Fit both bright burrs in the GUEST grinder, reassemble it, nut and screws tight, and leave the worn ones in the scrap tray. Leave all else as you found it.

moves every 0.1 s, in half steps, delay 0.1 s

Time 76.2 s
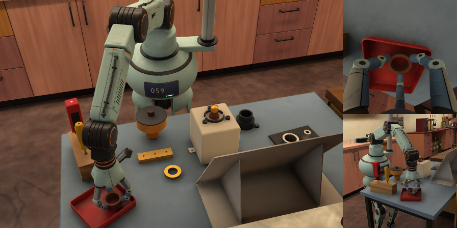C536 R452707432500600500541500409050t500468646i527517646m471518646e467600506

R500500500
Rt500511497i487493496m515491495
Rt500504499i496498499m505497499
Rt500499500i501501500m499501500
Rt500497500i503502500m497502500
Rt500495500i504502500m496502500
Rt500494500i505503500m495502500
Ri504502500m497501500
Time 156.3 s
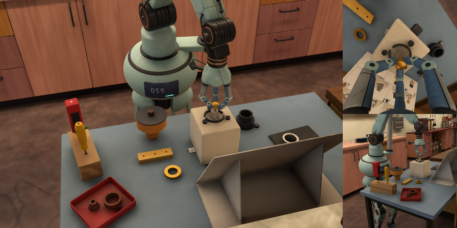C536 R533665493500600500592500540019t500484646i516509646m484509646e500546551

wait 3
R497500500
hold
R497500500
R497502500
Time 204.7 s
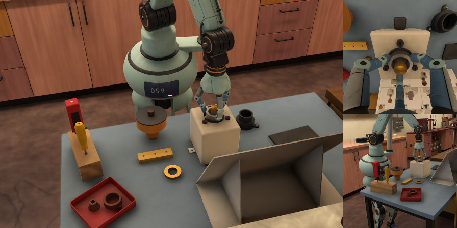C536 R533673494500600500596500471049t500469647i529517646m471517646e501549547

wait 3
Rt500513496i482491494m517489493
Rt500506498i491496497m508495497
Rt500499500i501500500m500500501
Rt500498500i502501500m498501500
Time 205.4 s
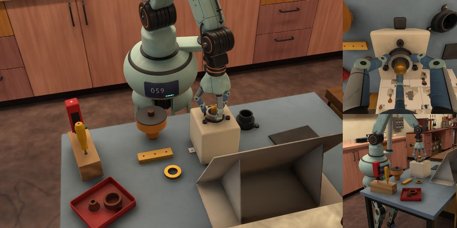C536 R533673494500600500596500471053t500467647i530518646m469518647e501549547

Rt500496500i504502500m497502500
Rt500491500i507504500m494504500
Rm494504500
Ri503502500m497502500
Rt500499500
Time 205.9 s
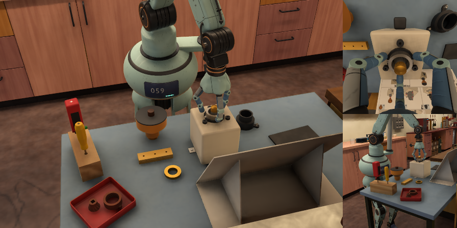C536 R533673494500600500596500471067t500459647i536521646m464521647e501549547

Rm501499500
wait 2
R500482500t500498500i501500500m498501500
R500460500m498501500
R497440498
R489432492
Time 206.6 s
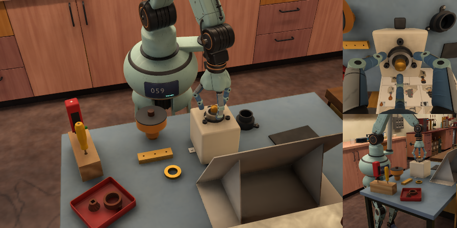C536 R533667494500600500596500471069t500458647i536521646m463521647e499546552

R469454475
R448482455
R433512442
R428530436
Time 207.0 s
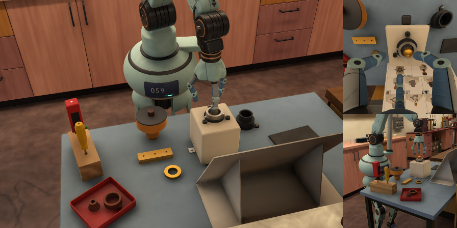C536 R524659486501600500596499471069t500457647i537521646m463521647e495546550

R428540436
R427546437
R430556443
R437566447
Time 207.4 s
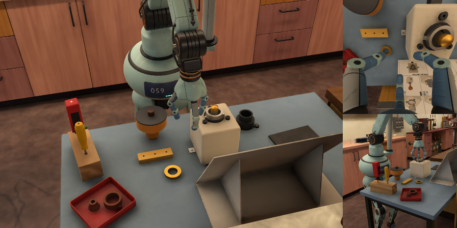C536 R508668472501600501596499471069t500457647i537521646m463521647e492554538

R448578455
R460588464
R475596477
R487594488
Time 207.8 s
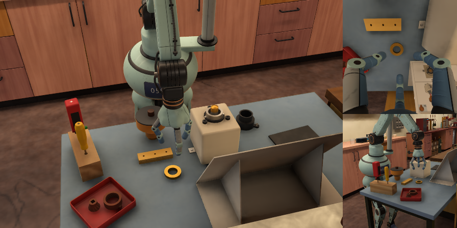C536 R498686463501600501596499471069t500457647i537521646m463521647e490566525

R495576496
R500552500
R502526501
R500508500
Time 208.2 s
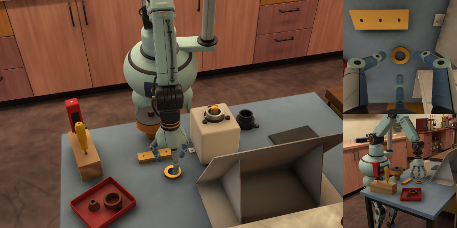C536 R497701462500600500596500471069t500457647i537521646m463521647e490573519

hold
hold
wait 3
R502520501
R503538500
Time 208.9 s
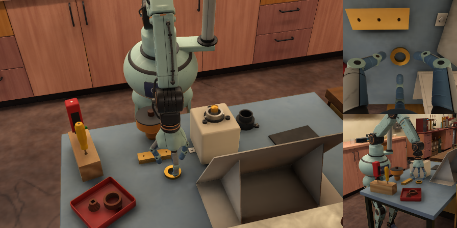C536 R497702462500600500596500471069t500457647i537521646m463521647e490574518

R501540498
R501534498
R500520500
hold
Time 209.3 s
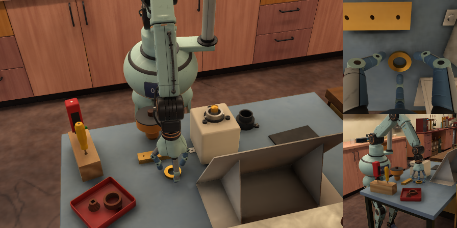C536 R497710462500600500596500471069t500457647i537521646m463521647e491578515

hold
Rt500505500i496498500m505497500
hold
Rt500505500
Rt500505500i496498500m505497500
